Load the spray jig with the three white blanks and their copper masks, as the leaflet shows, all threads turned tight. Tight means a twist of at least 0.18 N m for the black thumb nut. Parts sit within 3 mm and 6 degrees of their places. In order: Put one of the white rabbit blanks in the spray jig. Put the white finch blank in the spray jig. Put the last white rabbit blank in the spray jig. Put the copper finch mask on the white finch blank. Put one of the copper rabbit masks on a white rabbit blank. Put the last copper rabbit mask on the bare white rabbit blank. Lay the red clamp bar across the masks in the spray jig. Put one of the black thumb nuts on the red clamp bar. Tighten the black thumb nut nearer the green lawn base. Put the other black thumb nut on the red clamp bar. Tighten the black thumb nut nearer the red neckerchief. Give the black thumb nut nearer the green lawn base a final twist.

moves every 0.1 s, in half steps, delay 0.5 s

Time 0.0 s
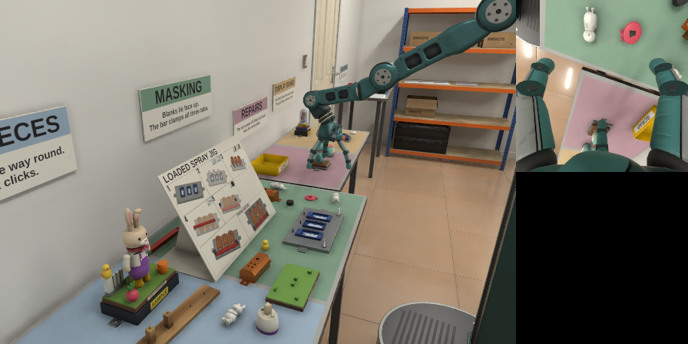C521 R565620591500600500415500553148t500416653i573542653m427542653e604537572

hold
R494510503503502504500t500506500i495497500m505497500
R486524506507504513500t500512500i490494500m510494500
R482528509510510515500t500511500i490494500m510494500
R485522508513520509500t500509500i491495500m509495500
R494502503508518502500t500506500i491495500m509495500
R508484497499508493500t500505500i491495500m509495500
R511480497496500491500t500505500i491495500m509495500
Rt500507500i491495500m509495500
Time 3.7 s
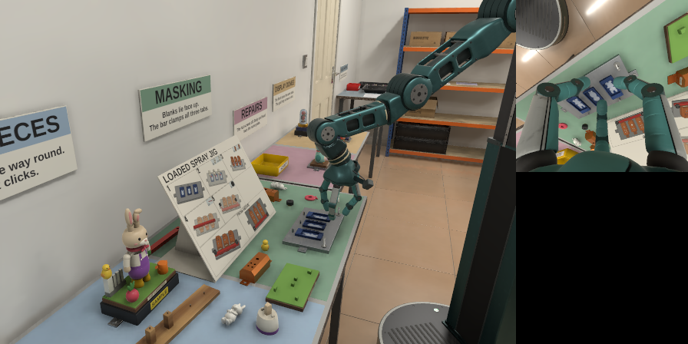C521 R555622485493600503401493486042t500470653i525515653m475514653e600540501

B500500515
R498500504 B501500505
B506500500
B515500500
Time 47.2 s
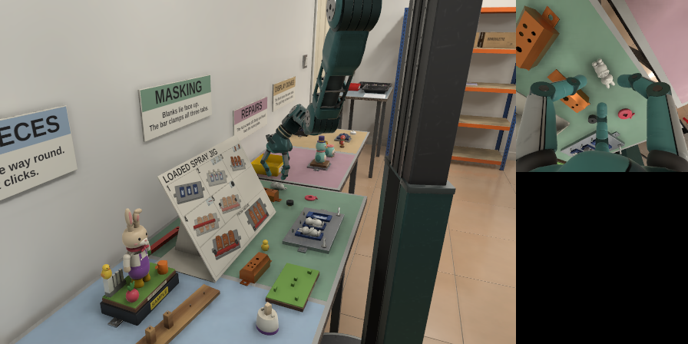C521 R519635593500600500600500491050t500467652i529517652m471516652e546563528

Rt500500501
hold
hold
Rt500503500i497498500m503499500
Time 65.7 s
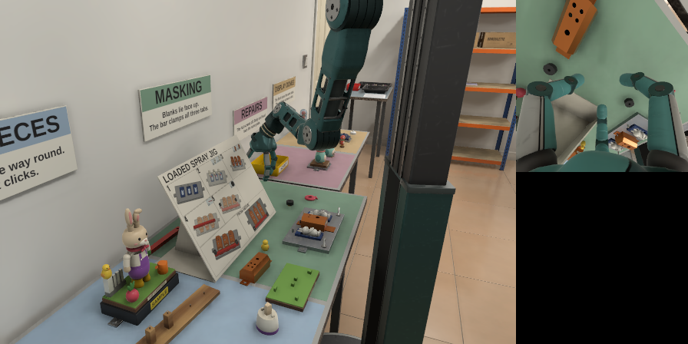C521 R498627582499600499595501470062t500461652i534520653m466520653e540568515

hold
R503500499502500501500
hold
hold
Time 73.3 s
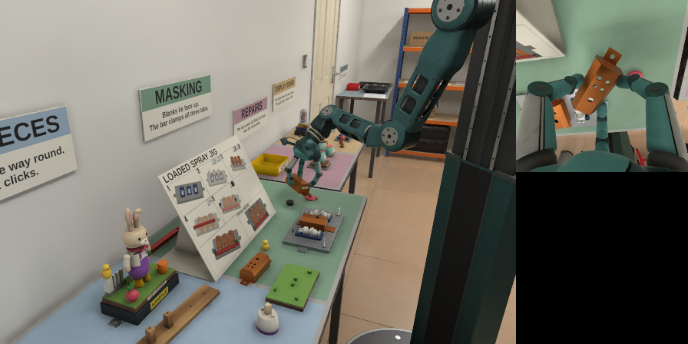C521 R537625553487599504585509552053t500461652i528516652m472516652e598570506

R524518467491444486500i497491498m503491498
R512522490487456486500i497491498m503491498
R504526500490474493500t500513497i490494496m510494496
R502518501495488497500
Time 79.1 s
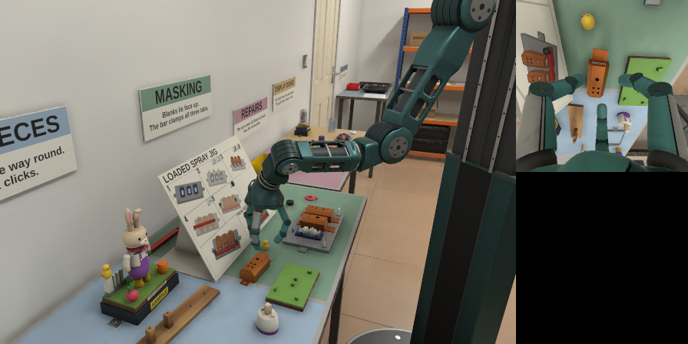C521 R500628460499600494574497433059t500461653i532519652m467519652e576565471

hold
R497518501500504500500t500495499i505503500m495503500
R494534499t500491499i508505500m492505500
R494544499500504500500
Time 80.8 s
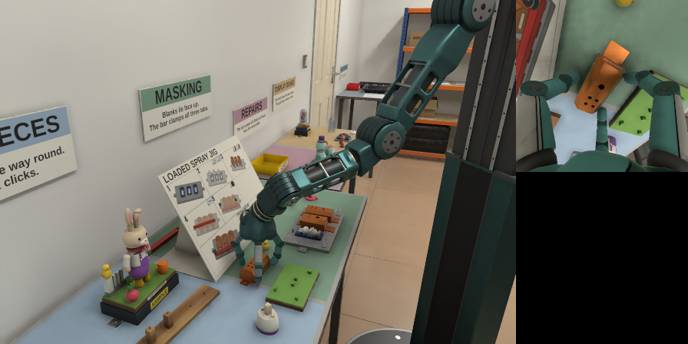C521 R498644456500600500587500451075t500454652i540523652m460523652e571561468

Rt500509497i490494496m510494496
Rt500511497i489493496m511493496
Rt500513497i489493497m511493497
Ri491494498m509494498
Rt500512497i490494497m510494497
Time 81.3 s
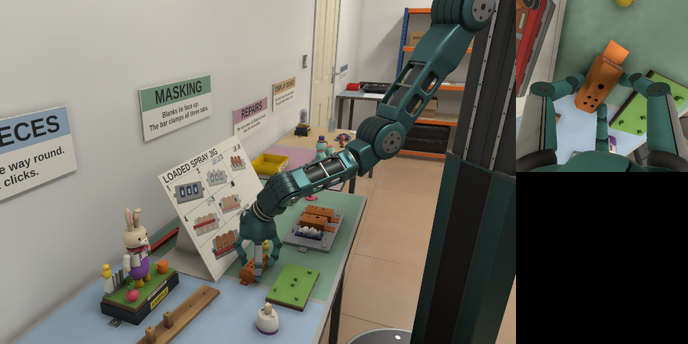C521 R498644456500600500587500451058t500461653i532518653m468518653e571561468

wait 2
R500478500
R500454500
R503430504500504500500
R510416512501512498500
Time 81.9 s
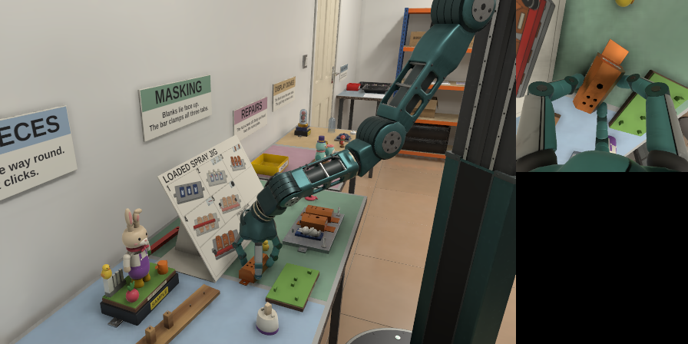C521 R498644456500600500587500451053t500461653i528516652m472516652e571561468

R530432541501540498500
R553462571501570498500
R567484587501582498500
R571492592502580501500
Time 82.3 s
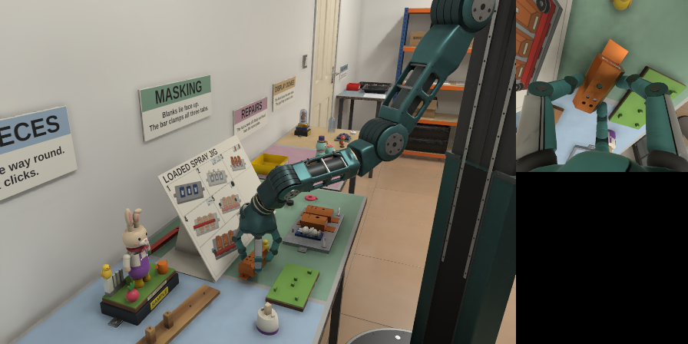C521 R498636456500600500587500450052t500460653i528516652m472516651e574563469

R576496592502574501500
R579498591502570501500
R579504587499570502500
R574510579498570504500
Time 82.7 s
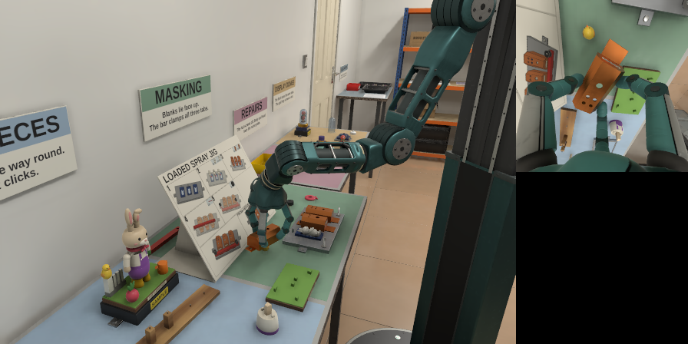C521 R508626469500600500559500419052t500460653i527516651m473516651e581567474

R563514560500570500500
R548520541500566496500
R529528522501548494500
R514530512503526495500
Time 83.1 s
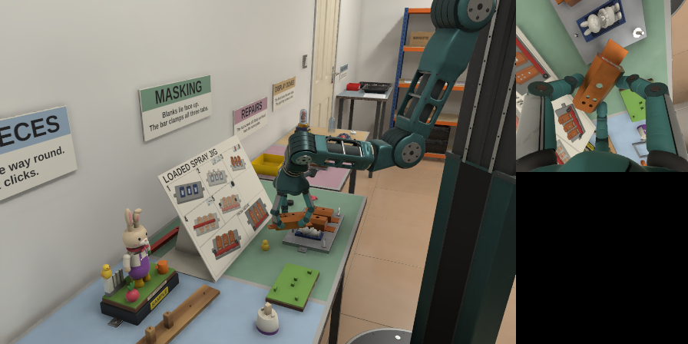C521 R524625487498600499510499401052t500460653i527516651m473516651e592572480

R504520505504510497500
hold
R500500500500500500500
hold
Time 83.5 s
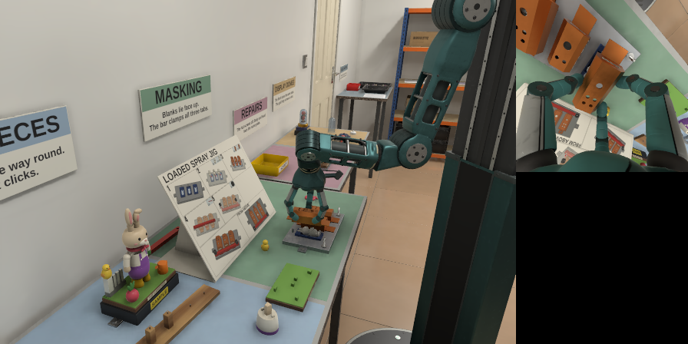C521 R535630497499600499465499406052t500460653i527516651m473516651e595573483

hold
R499506497
R499516497503498499500
R499522497
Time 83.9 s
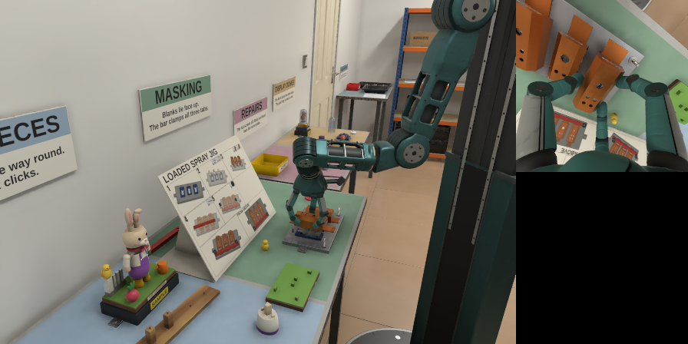C521 R535632498500600500461500408052t500460653i527516651m473516651e594572483

R501524498501500498500
R500524500
R500524500
R498518499
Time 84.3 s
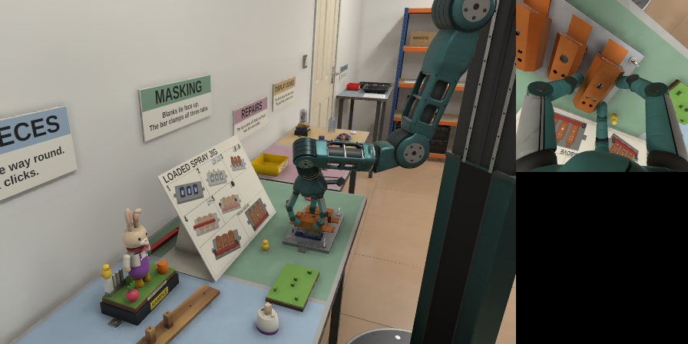C521 R535634497500600501461501408052t500460653i527516651m473516651e594572483

R501512498
R500504500
hold
hold
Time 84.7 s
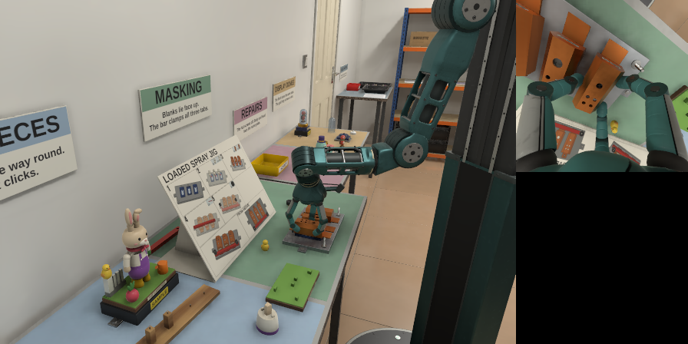C521 R535640497501600501461502408052t500460653i527516651m473516651e593572483

R500500500t500507499i496497499m504497499
R499500497t500501500i500500501m501500500
Rt500499500i501500500m499500500
R501496498t500499500i501501500m498501500
R500478500t500499500i502501500
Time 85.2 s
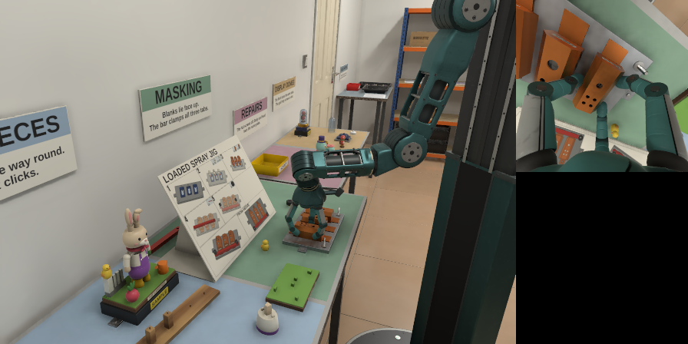C521 R535641497501600501461501408052t500460653i527516651m473516651e593572483

R498454499499498502500i501501500
R488426493500486504500
R473408488502472505500t500502499i504502500m497502500
R457398479502460510500t500503499m496502500
R446396474502452513500m496502501
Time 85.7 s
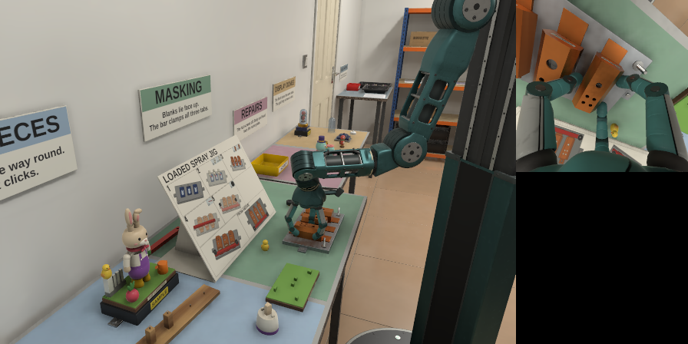C521 R535641497501600501461502408056t500458653i529517652m471517652e593572483

R443394470504450514500i502501500
R443392470503454515500
R444392473505456516500
R445392471508456520500
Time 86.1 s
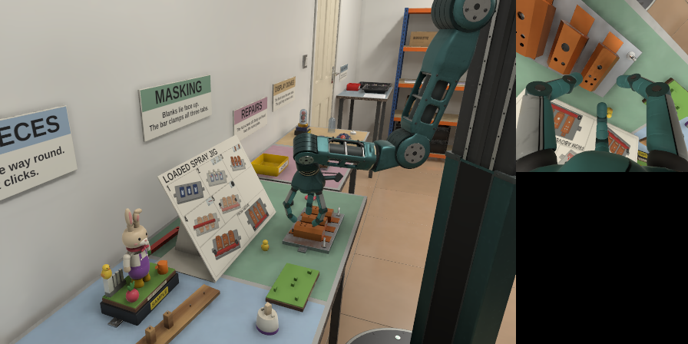C521 R531624495497600502474501403059t500459653i531518652m469518652e593572482

R452392470507454526500
R459390471505454534500
R469396477504456543500
R481406481502460548500
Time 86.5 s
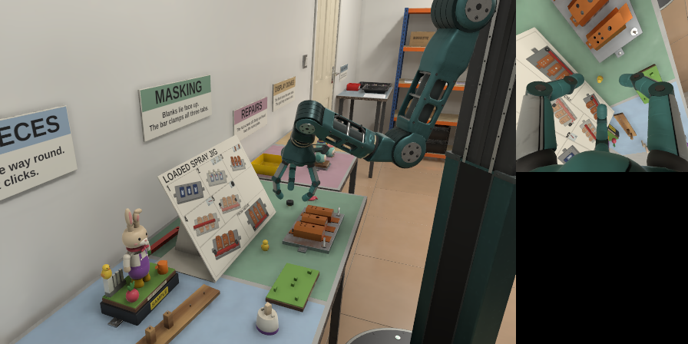C521 R519601489486599501509502400062t500460652i534519652m466519653e587570479

R491428486499470545500
R495450493497480535500
R497476496498490521500
hold
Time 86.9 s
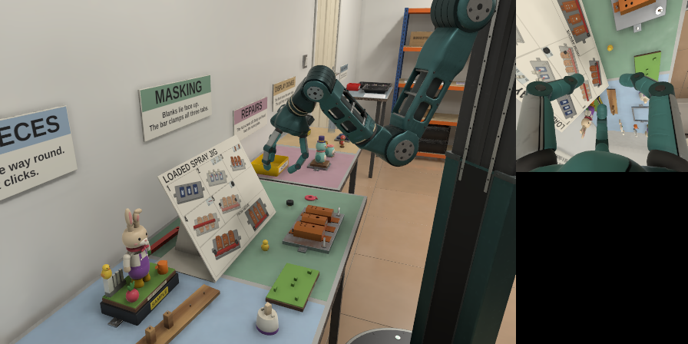C521 R508578483465594498540513409062t500460652i534519652m466520653e585569478

R498500499
hold
B500500501
B501500508
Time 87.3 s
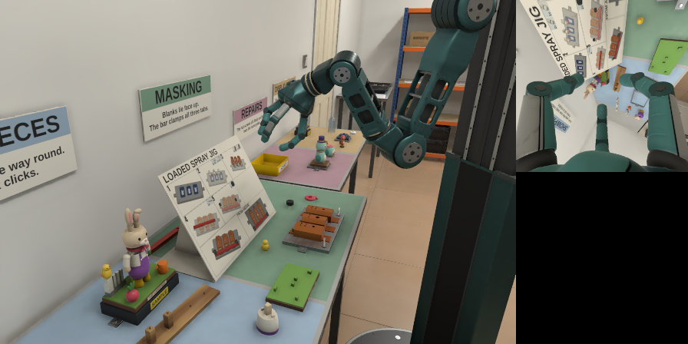C521 R506563480441580489552527419062t500460652i534519652m466520653e592572480

B504500521
R499502497 B507500537
B510500553
R498502495 B512501565
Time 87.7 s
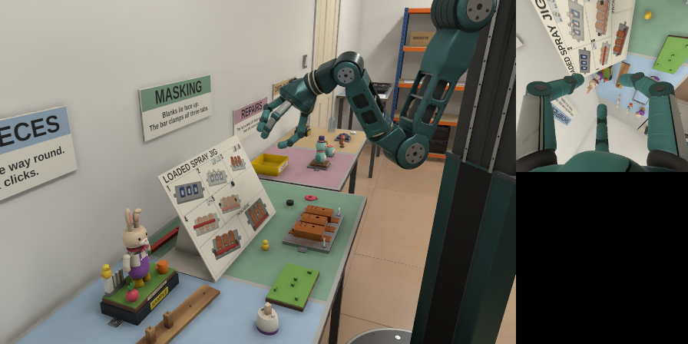C521 R505563480440579488551527419062t500460652i534519652m466520653e592572480

B514501574
B515501580
B516501581
B516501580
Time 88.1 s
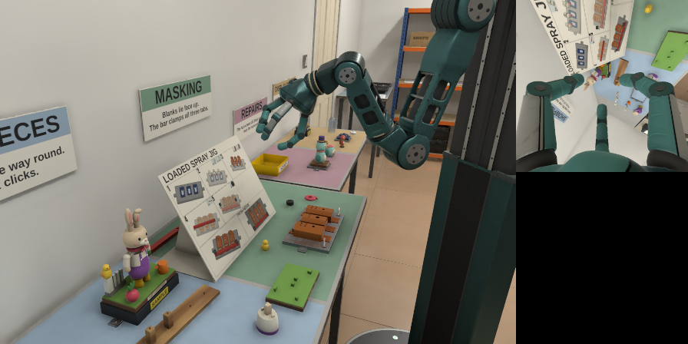C521 R505563471441579484556527422062t500460652i534519652m466520653e591572475

B514501575
B512501567
B511501554
B508501539
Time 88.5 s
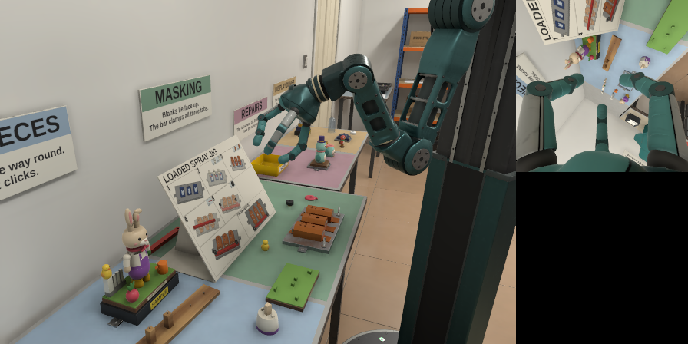C521 R506563443445579473571527435062t500460652i534519652m466520653e589572465

B505501523
R498498504 B504500509
B511500506
B523501513
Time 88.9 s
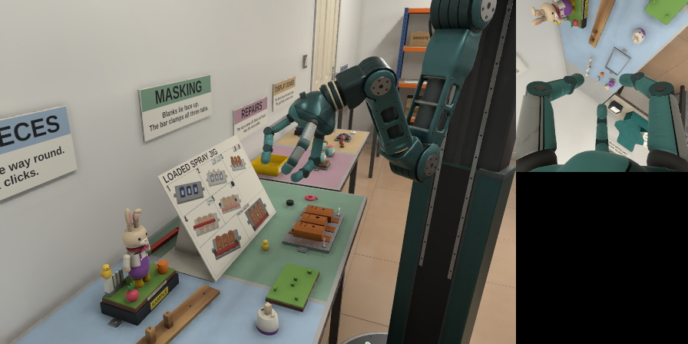C521 R512563417451579463582527450062t500460652i534519652m466520653e590572455

B536501525
B547502535
B555503541
R497504492 B561504546
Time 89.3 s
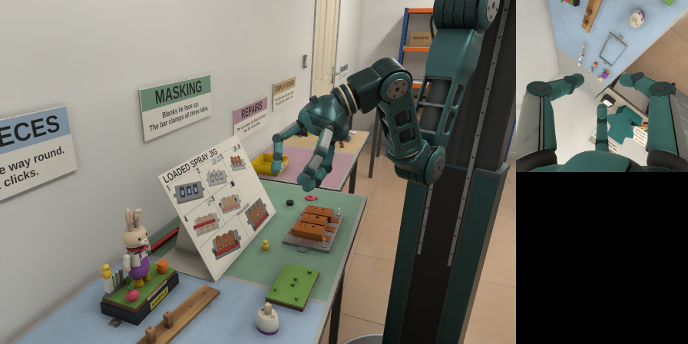C521 R515563409453579460585527455062t500460652i534519652m466520653e589572452

B564504546
B566504545
B564504543
B560504540
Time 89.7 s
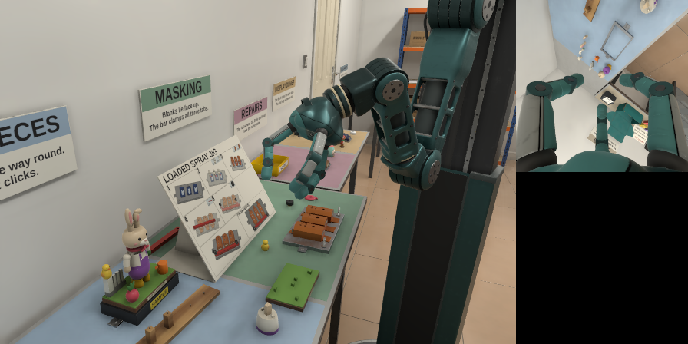C521 R508563391456579457588527460062t500460652i534519652m466520653e579572435

B553504535
B545503527
B534502518
R503496508 B521502510
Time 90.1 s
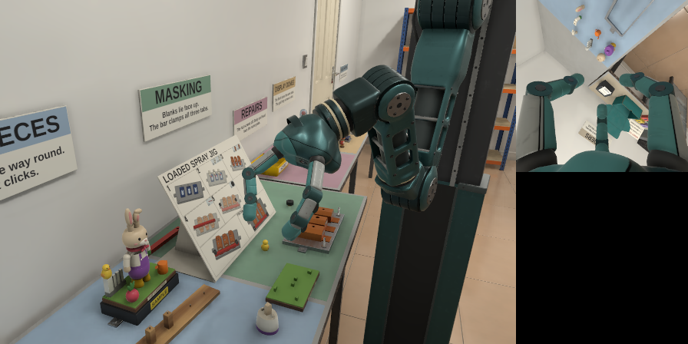C521 R503563356462579452592527472062t500460652i534519652m466520653e568572409

B509502503
B503502496
B503502489
B506502481
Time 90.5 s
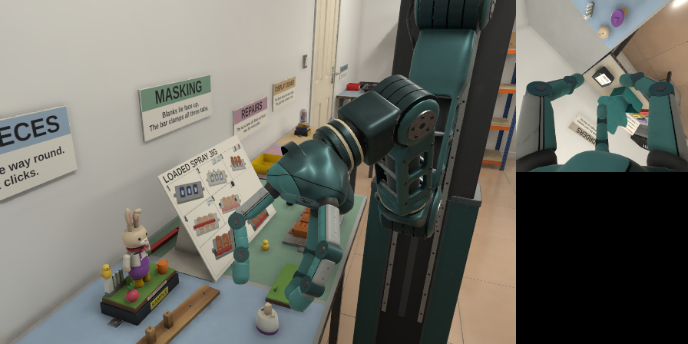C521 R502563327467579449595527482062t500460652i534519652m466520653e562572390

B510501471
R497504494 B513501462
B516501454
R497500501 B518501446
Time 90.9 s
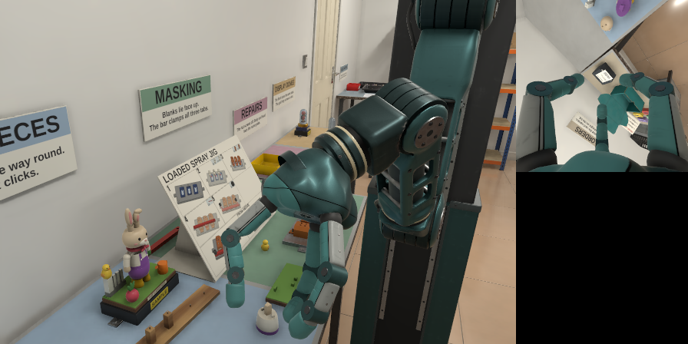C521 R501563324467579448595527482062t500460652i534519652m466520653e560572387

B521500438
R498500504 B523500430
B525499423
B526499416
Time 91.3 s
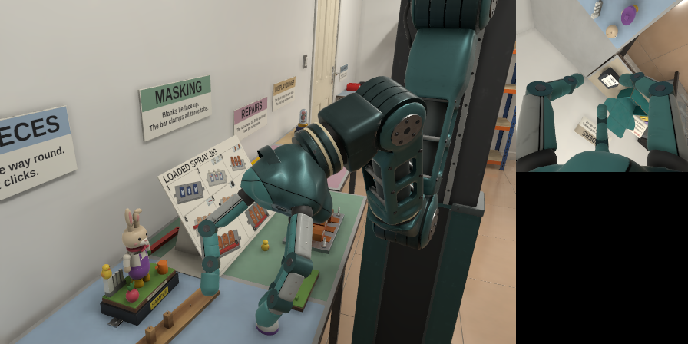C521 R491563327463579451593527475062t500460652i534519652m466520653e554572385

R498500499 B528498411
B529498409
B531498406
B531497404
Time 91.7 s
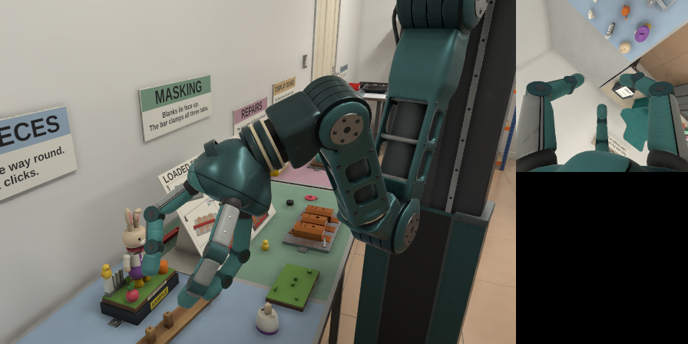C521 R472563336456579457588527460062t500460652i534519652m466520653e543572382

B531497403
B531497405
B532497407
B531497409
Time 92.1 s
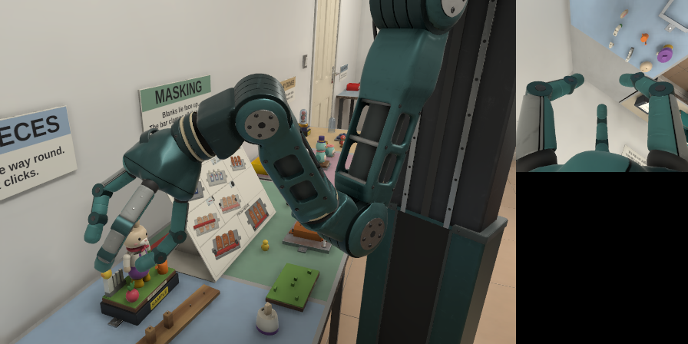C521 R449563353447579469576527441062t500460652i534519652m466520653e528572382

B530497412
B528497416
B527497421
B525497427
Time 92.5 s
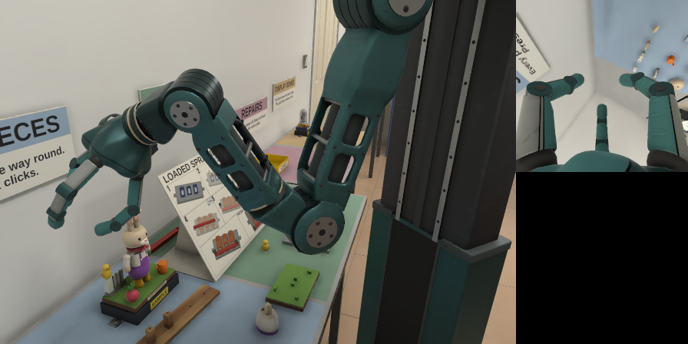C521 R428563378441579483558527424062t500460652i534519652m466520653e512572386

B523497434
B521497442
B519498450
R501500498 B516498458
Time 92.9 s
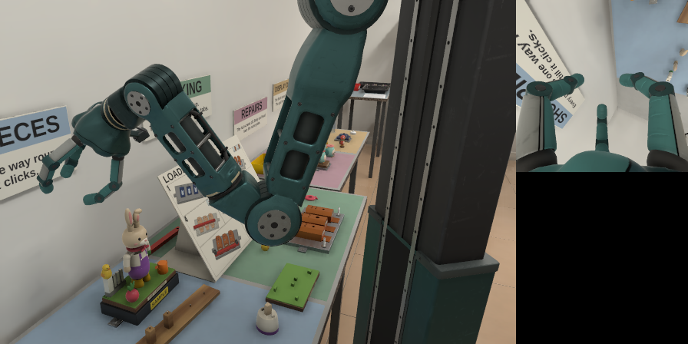C521 R414563406439579498538527412062t500460652i534519652m466520653e499572393

B513498465
B510498473
B508498481
B505498489
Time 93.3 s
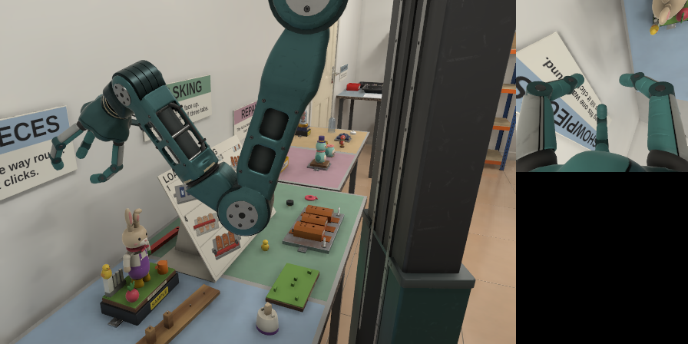C521 R409563430440579509521527406062t500460652i534519652m466520653e490572401

R499498497
hold
hold
R503500499
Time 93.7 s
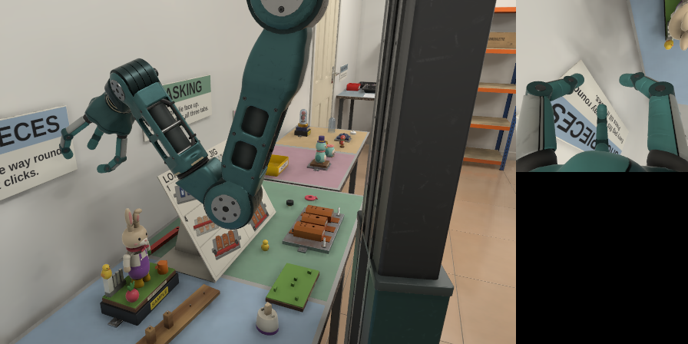C521 R408563442441579515511527404062t500460652i534519652m466520653e486572405

hold
hold
R498518508499500486500m501499500 B500500500
R498540517499498472500t500506500i495497500m504497500
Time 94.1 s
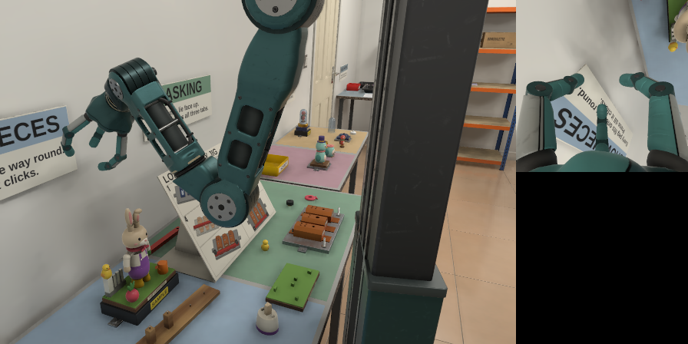C521 R407563443441579516510527404062t500460652i534519652m466520653e485572405

R497564528495498461500t500511500i491495500
R499582536493496458500t500506500i496498500m504497500
R503594542494496461500t500505500i496498500m504497500
R505602546496494464500i498499500m504497500
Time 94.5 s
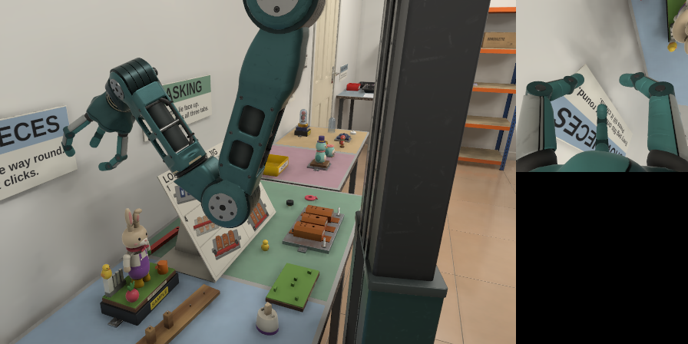C521 R408563443442580516511527404062t500460652i534519652m466520653e484571405

R510606546498490470500t500503499i496498499m503498499
R512606547501486473500t500501500i499499500m502499500
R513604548502488479500t500502499i497498499m503498499
R514602550503494481500t500506499i493496498m508496498
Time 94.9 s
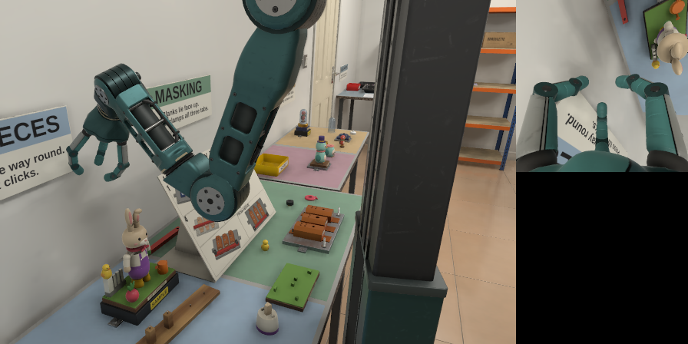C521 R408578449466593511519519404048t500469652i528516652m471517653e479569409

R518602552502510488500t500501500i499499500m502499500
R521596554501526494500t500498501i502501501m498501501
R520584556500532496500
R517570554501532494500
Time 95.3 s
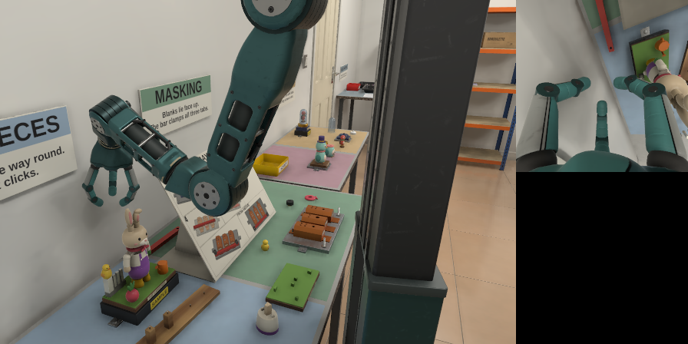C521 R411601459487599508531512406042t500471652i525515652m474515652e480569412

R510550546499522493500
R506530532499512493500
R504514518
R503504504501502498500
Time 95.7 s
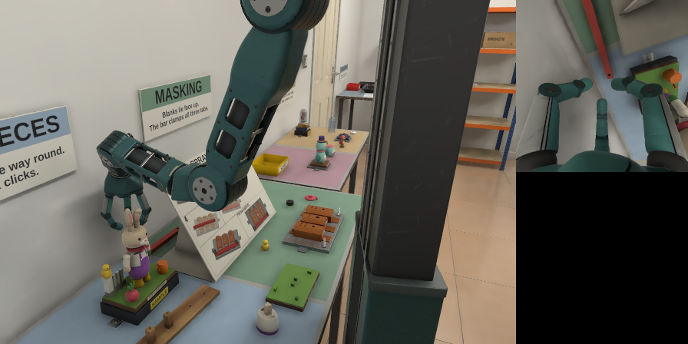C521 R415623470497600509522509403038t500472652i523513652m477513652e477567416

hold
hold
R500516500
R501536503
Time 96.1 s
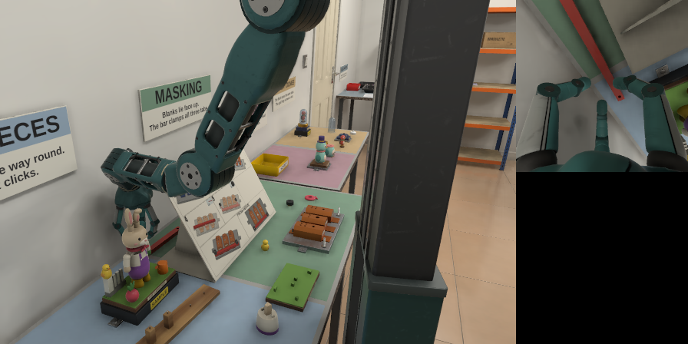C521 R417632479503600508508508401040t500471652i524514652m475514652e471563422

R500546504
R501546503
R504542502
R504536502
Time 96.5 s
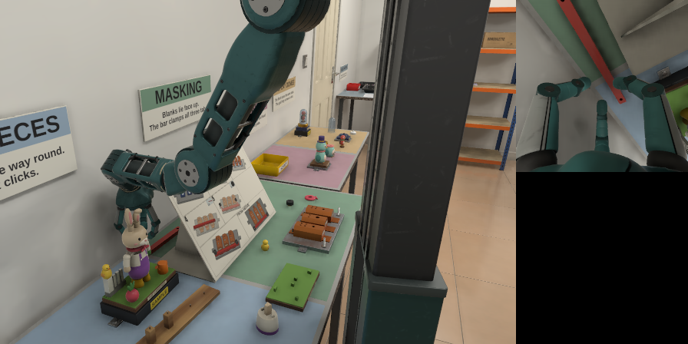C521 R418633479504600508508508401040t500471652i524514652m475514652e471563422

R502522501
hold
R500500500
hold
